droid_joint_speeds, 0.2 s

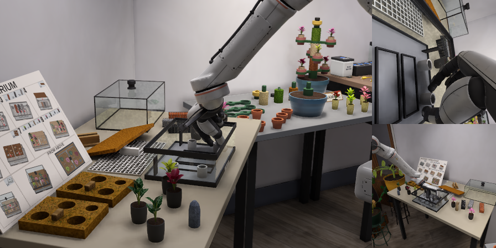R joints -26 43 98 -90 59 69, 681 97 37, -6 -55 -83, 98 -21 6, 13, tips 21 39 176, 30 96 178, 8 52 100, -13 48 93, -28 48 86. Torso joints 514. Base. Camera -283 1081 526, 71 -63 -30, -66 -75 0

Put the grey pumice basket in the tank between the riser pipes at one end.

[0.00, -0.13, 0.02, 0.07, 0.04, -0.14, 0.90, 0.000, 0.000, 0.000, 0.000, 0.000, 0.000, 0.000, 0.000, 0.000, 0.000, 0.000, 0.000, 0.000, 0.000, 0.000, 0.000, 0.000, 0.000, 0.00]
